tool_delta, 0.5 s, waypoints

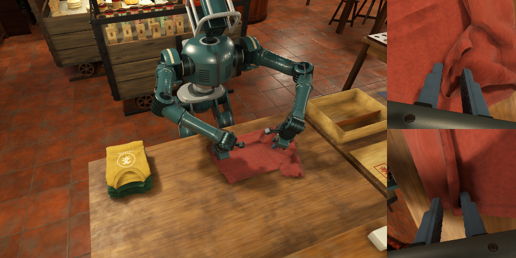R 86 863 772, -17 83 53, 25 56 -79, 24. L 373 860 807, -12 92 38, 27 -33 90, 25. Base. Camera 1691, -1 68 73, 100 2 0

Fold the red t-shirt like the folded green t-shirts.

R500520488471499500500 L502474493520487500499 B500500500
